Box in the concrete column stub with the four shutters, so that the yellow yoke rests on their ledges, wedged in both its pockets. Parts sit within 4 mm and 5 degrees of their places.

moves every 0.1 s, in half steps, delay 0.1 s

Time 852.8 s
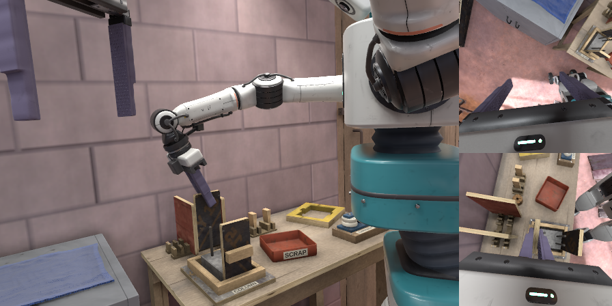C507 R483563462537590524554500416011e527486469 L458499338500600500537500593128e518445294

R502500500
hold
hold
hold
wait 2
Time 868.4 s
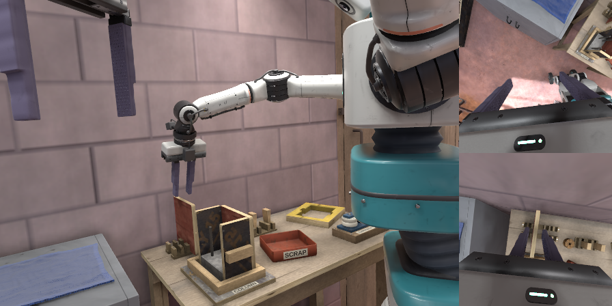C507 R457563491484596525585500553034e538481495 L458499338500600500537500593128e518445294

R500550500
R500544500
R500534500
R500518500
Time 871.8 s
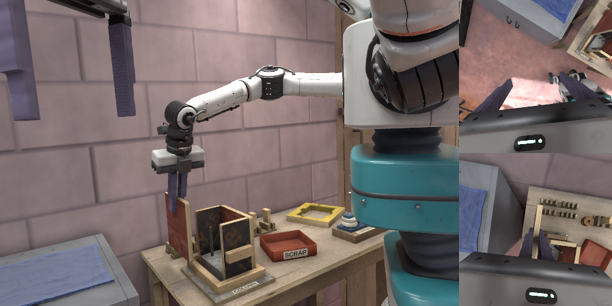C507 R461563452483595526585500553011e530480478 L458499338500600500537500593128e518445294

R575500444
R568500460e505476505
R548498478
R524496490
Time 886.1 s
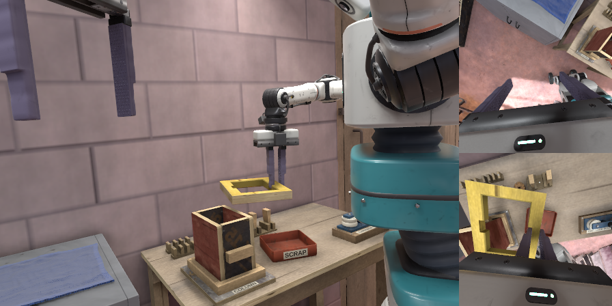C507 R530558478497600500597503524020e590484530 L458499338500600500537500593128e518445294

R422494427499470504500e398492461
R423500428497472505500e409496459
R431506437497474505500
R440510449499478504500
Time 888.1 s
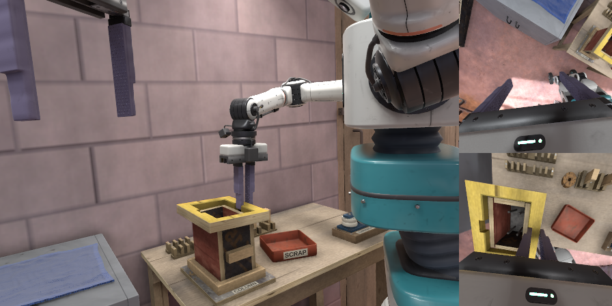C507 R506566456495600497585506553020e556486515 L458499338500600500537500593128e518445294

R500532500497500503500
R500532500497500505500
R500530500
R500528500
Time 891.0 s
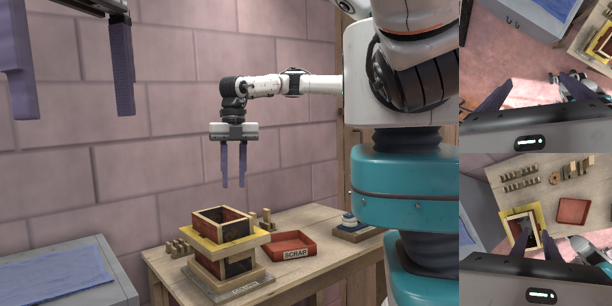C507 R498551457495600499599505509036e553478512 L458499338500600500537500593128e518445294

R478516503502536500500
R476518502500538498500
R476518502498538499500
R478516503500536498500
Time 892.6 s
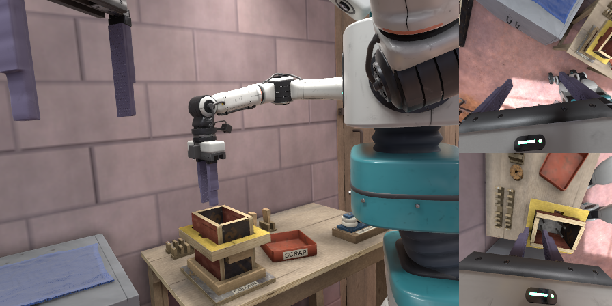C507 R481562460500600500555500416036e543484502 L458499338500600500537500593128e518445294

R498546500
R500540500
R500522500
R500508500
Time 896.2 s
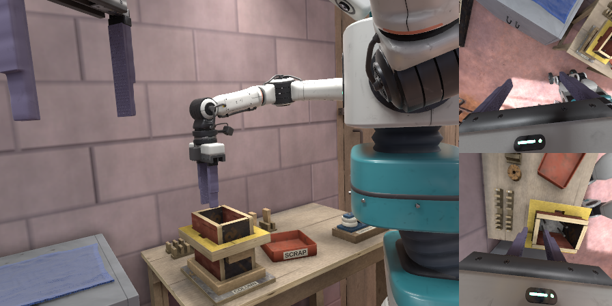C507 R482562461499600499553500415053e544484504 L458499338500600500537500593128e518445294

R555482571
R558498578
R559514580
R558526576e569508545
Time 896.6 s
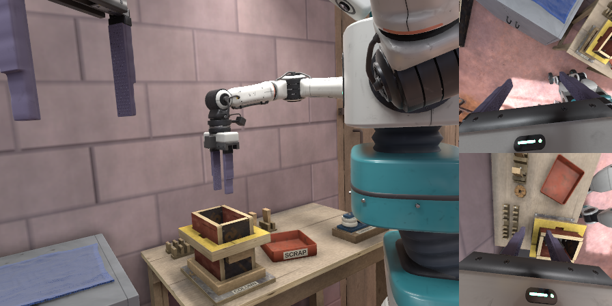C507 R493558476499600499553500415055e557481516 L458499338500600500537500593128e518445294

R558536574e565510538
R555540573
R557546570
R555546571
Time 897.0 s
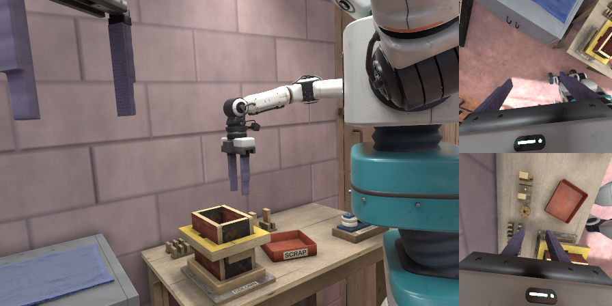C507 R507566495499600499553500415055e577485527 L458499338500600500537500593128e517445293

R555546571
R553544573
R553544571
R552544570501500498500
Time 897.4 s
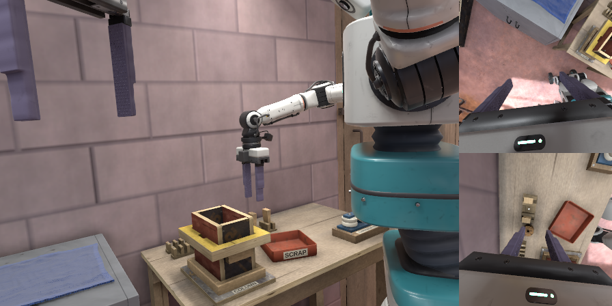C507 R518575509499600499553500415055e588489530 L458499338500600500537500593128e517445293

R546538563
R540530552
R525518533
R513510517
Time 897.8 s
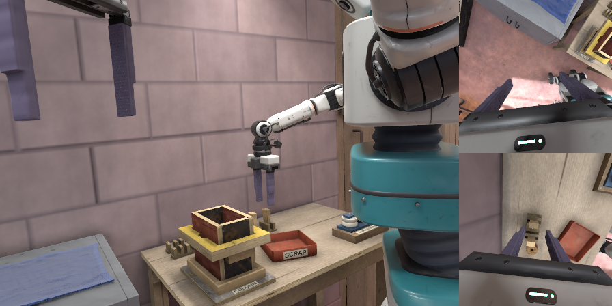C507 R528583522500600500553500415055e598491531 L458499338500600500537500593128e517445293

hold
hold
R500500500
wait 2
R500522500
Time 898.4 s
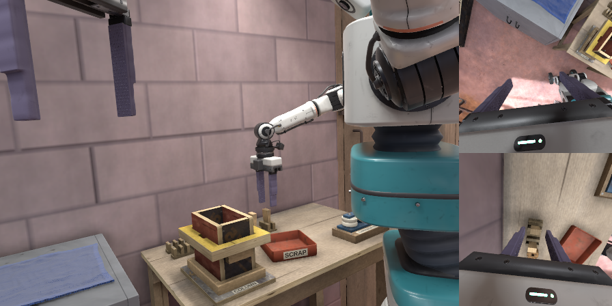C507 R530585525500600500553500415055e600492531 L458499338500600500537500593128e517444293

R500542498
R500548500e485506499
R500542500
R500524500
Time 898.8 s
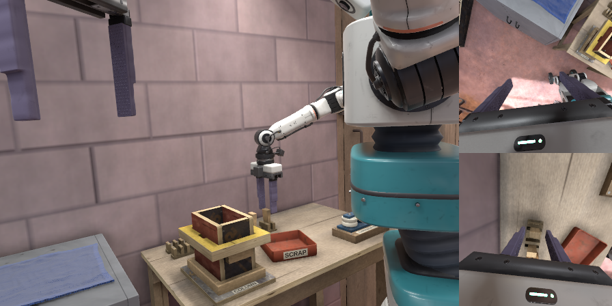C507 R530592525500600500553500415055e597493531 L458499338500600500537500593128e518445293

hold
hold
R500500500500500502460
R500500500500500500460
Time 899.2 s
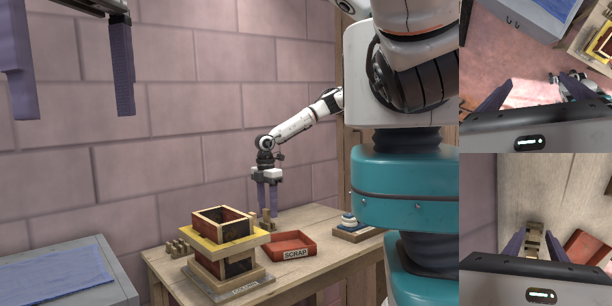C507 R530595525500600500553500415055e596494531 L458499338500600500537500593128e518445294

R500500500500500500460
hold
R500500500500500500460
R500500500500500500472
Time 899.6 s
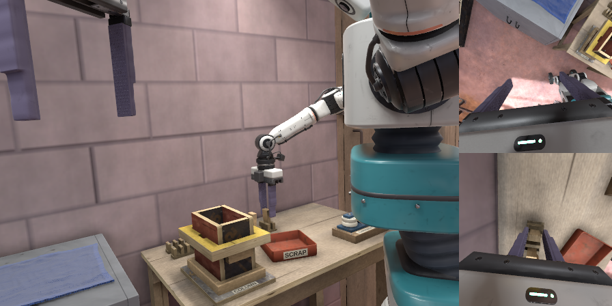C507 R530595525500600500553500415028e597494531 L458499338500600500537500593128e518445294

hold
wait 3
R500474500
R500450500
R500444500
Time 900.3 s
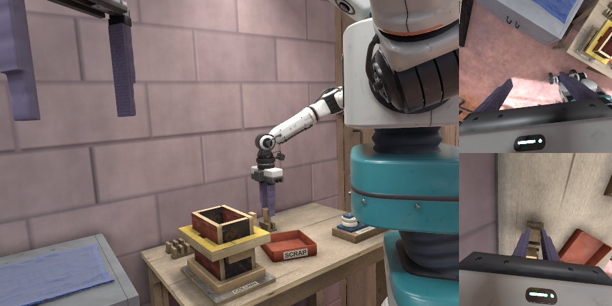C507 R530593525500600500553500415028e597494531 L458499338500600500537500593128e518445294

R500452500
R500472500
R502492500
hold
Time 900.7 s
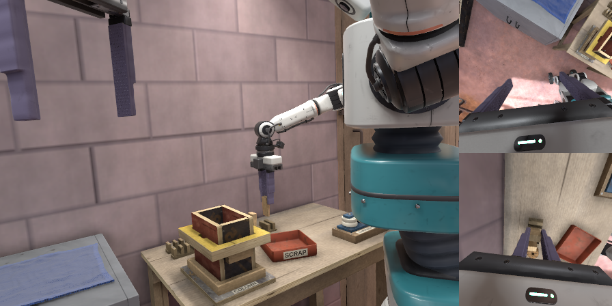C507 R530583525500600500553500415028e600491531 L458499338500600500537500593128e518445294

hold
R496482491
R492462477
R487448456
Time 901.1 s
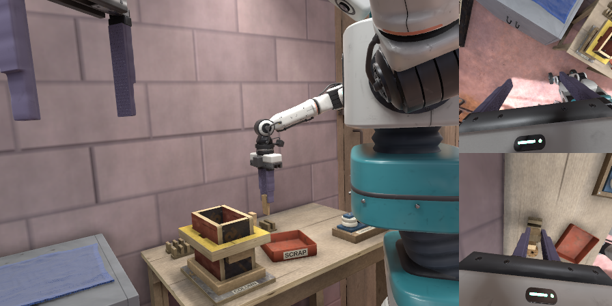C507 R529580523500600500553500415028e600491531 L458499338500600500537500593128e518445294

R480442437498500500500
R473448424499500502500
R471458415499500502500e460478496
R470468411497500503500
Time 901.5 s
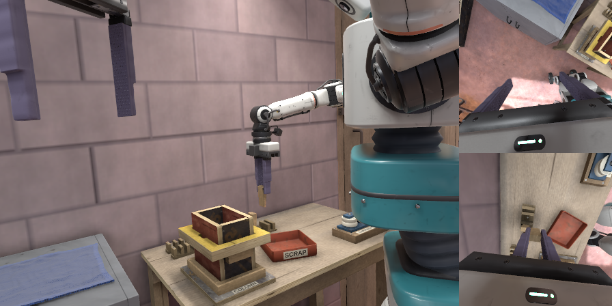C507 R524569509498600500553501415028e597488531 L458499338500600500537500593128e518445294

R467474409
R467478407
R467478409499500502500
R467480407497500503500
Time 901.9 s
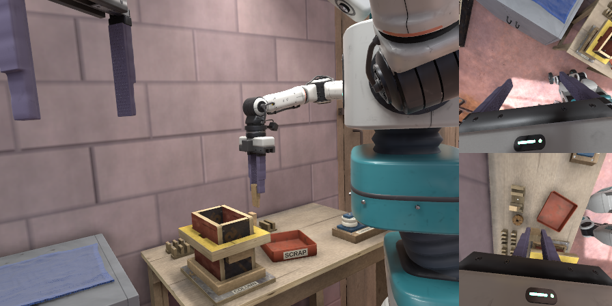C507 R517563488497600499553500415028e584484529 L458499338500600500537500593128e518445294

R467482407497500503500
R465488408497500503500e428488468
R465496410497500503500e429492464
R470504421e438496464
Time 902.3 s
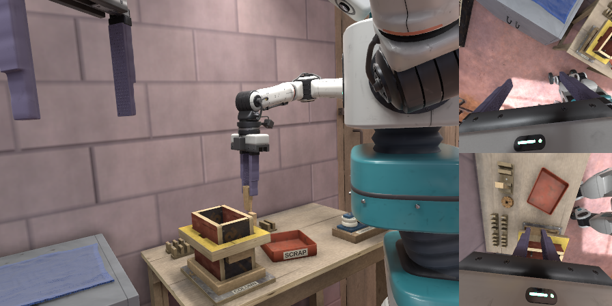C507 R510560468495600497553500415028e568482523 L458499338500600500537500593128e518445294

R476510436497500505500
R482508459
R491504480
R496502493
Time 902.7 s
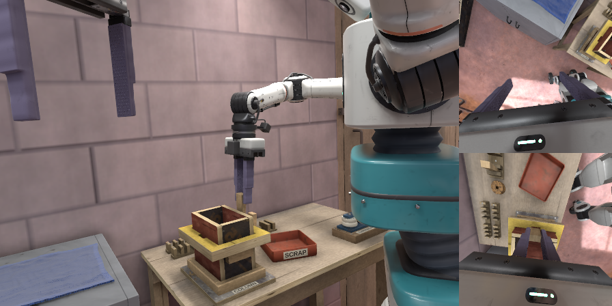C507 R505561456493600496553500415028e557482516 L458499338500600500537500593128e518445294

hold
hold
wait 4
R500516498
R499530496
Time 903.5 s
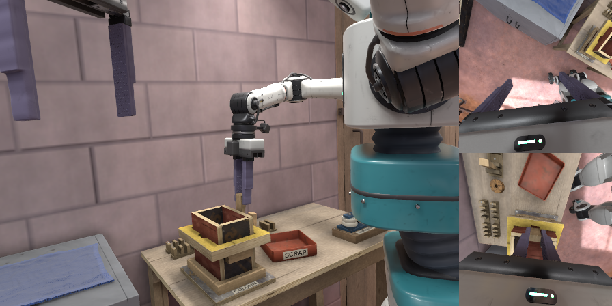C507 R505562455493600496553500415028e557482515 L458499338500600500537500593128e518445294

R497536497
R498536499
R498534499
R498532499
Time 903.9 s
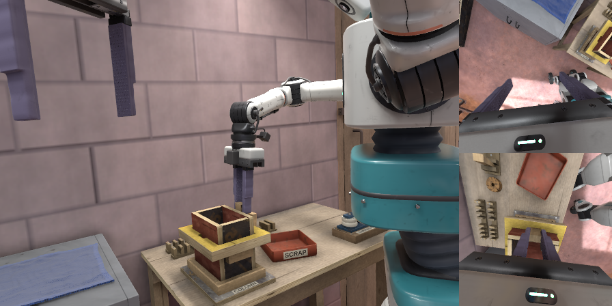C507 R504569455493600496553500415028e555487515 L458499338500600500537500593128e518445294

R500526498
R502518500
R500514500
R500514500
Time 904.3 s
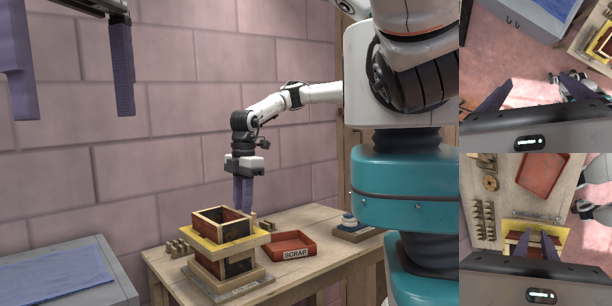C507 R504573454493600496553500415028e555488514 L458499338500600500537500593128e518445294

hold
hold
hold
R502502500504500501500
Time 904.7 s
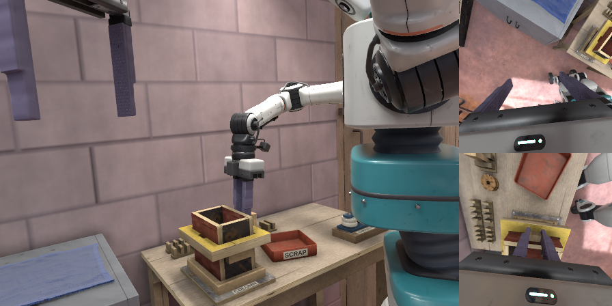C507 R504575454493600496553500415028e554489514 L458499338500600500537500593128e518445294

R501500498507500504500
hold
hold
R500500500497500497500
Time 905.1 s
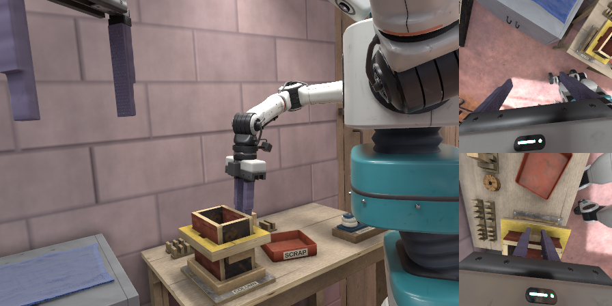C507 R504575454491600499553504415028e553489513 L458499338500600500537500593128e518445294

R500500502493500496519
hold
R500500500
hold
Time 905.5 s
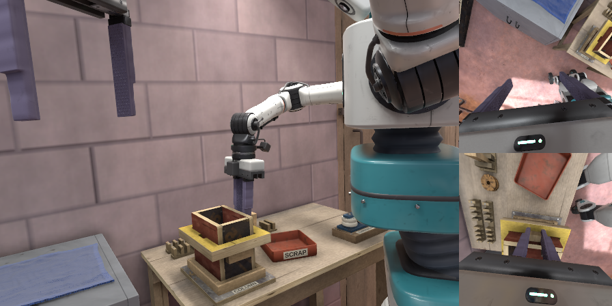C507 R504575454493600496553500415028e554489514 L458499338500600500537500593128e518445294

hold
hold
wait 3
R500498500
hold
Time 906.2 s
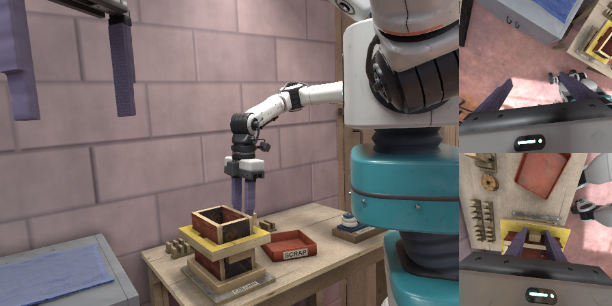C507 R504575454493600496553500415047e554489514 L458499338500600500537500593128e518445294

hold
hold
R502478501
R505452503500500498509
R506438509
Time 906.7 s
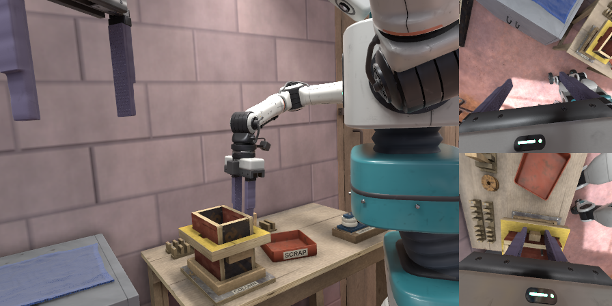C507 R504573454493600496553500415047e555488514 L458499338500600500537500593128e518445294

R505438519e519466512
R506452540e529472518
R509470560501500498500e542486527
R513496579e551498531
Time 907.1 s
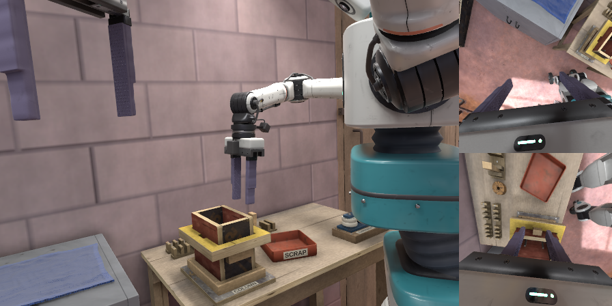C507 R505560459493600496553500415056e560482517 L458499338500600500537500593128e518445294

R513518594501500498500
R512534598503500497500
R513546596503500495500
R514552591503500495500
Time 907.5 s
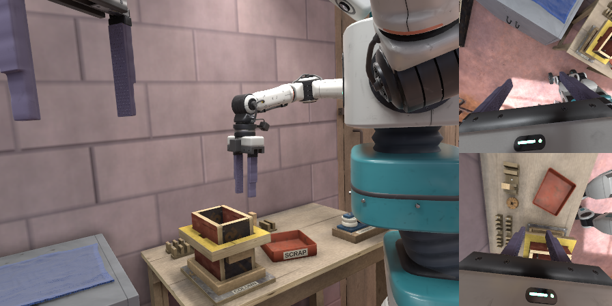C507 R508563479495600497553500415056e571483524 L458499338500600500537500593128e518445294

R512554590503500497500
R512556590503500497500
R511556588503500497500
R511550580
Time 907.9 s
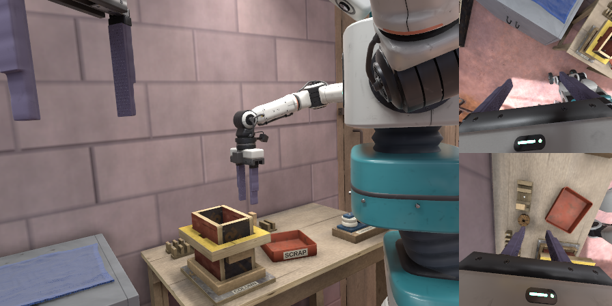C507 R511575499499600498553499415056e579489528 L458499338500600500537500593128e518445293

R510542566502500500500e511510503
R507526544
R501512522502500500500
R500504508
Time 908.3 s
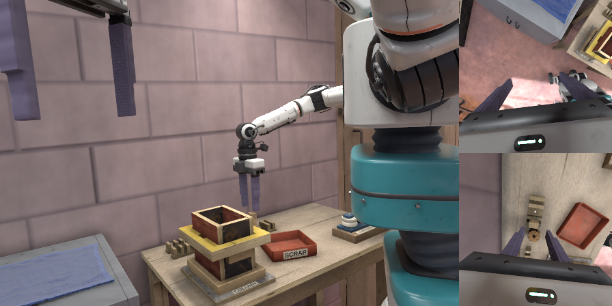C507 R513584514500600499553500415056e582492529 L458499338500600500537500593128e518445294

R500502502
R500500500
hold
hold
R500522500
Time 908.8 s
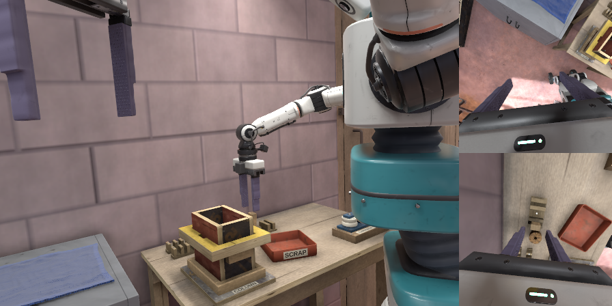C507 R513585514500600500553500415056e582492529 L458499338500600500537500593128e518445294

R500544500
R500550500
R498542500
R500524500
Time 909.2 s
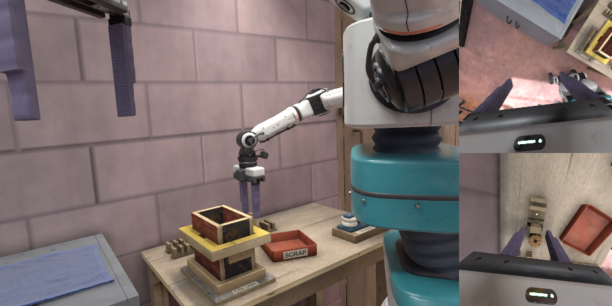C507 R513592514500600500553500415056e581495528 L458499338500600500537500593128e518445294

hold
R500500500
R500500500500500500460
R500500500500500500460
R500500500500500500460
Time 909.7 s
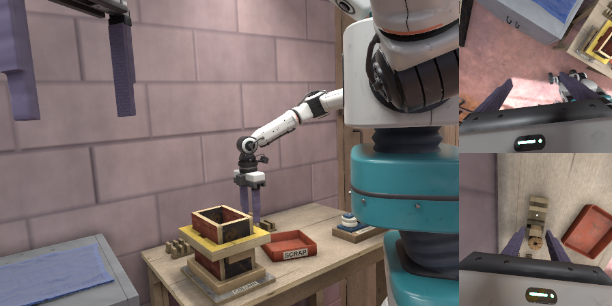C507 R513595514500600500553500415056e580496528 L458499338500600500537500593128e518445294

hold
R500500500500500500460
R500500500500500500472
hold
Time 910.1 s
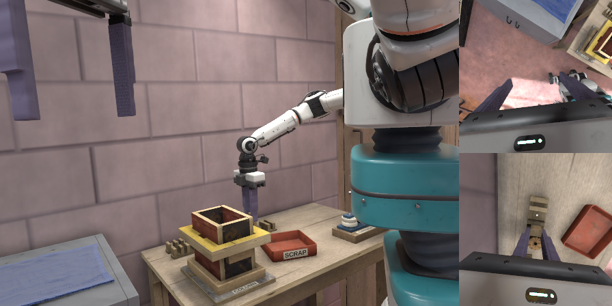C507 R513595514500600500553500415028e580496528 L458499338500600500537500593128e518445294

hold
R500474500
R500450500
R500444500
R500452500
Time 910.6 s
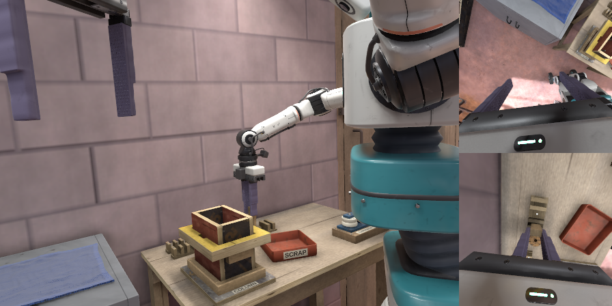C507 R513588514500600500553500415028e581494528 L458499338500600500537500593128e518445294

R500472500
hold
hold
R491486490
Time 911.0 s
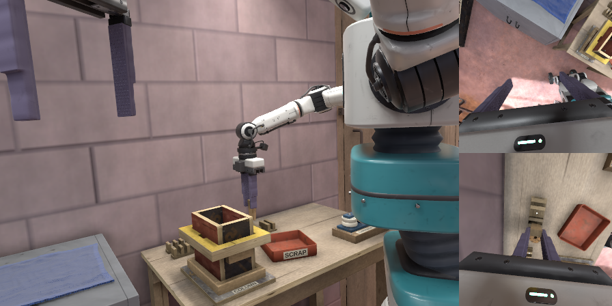C507 R513583514500600500553500415028e583492529 L458499338500600500537500593128e518445294

R480470478
R466454463e465478490
R456446449501500498500
R448442441
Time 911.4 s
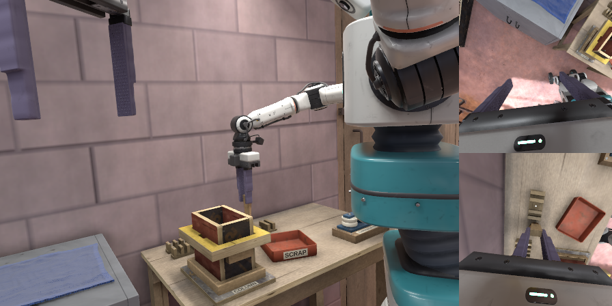C507 R508575508500600500553500415028e579489528 L458499338500600500537500593128e518444293

R447442437501500498500
R445442435
R444446433
R442452432500500498500
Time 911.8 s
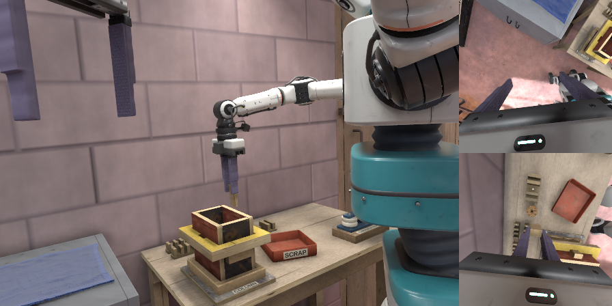C507 R496563494502600501553500415028e565485521 L458499338500600500537500593128e517444293

R443456428e431476447
R442460426
R444462423
R446464423
